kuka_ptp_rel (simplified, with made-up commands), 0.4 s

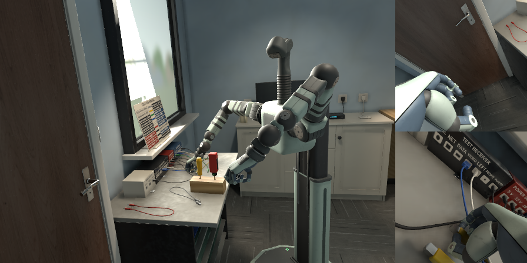R joints 110 79 20 94 8 21 -44, 429 -511 1, 10 14 -98, 81 -59 0, 2, tips 15 28 90, 15 48 92, 6 37 57, -8 34 51. L joints 169 34 -23 107 -7 -25 -39, 477 381 306, -3 -17 -99, -99 16 0, 13, tips 14 -21 91, 14 -58 92, 6 -37 62, -8 -34 56. Torso joints 735. Base. Camera 837 1227 739, -26 -93 -25, -96 28 -8

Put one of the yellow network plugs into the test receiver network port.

R: PTP_REL {A1 0.72, A2 0.39, A3 0.01, A4 0.22, A5 0.63, A6 0.00, A7 -0.28}
R: GRIP(0.6)
R: SET_thumb({thumb_x -0.2, thumb_y 1.3, thumb_z -0.2})
R: SET_middle({middle_x 0.0, middle_y 0.0, middle_z -1.5})
R: SET_ring({ring_x 0.0, ring_y 0.0, ring_z -2.6})
L: GRIP(14.1)
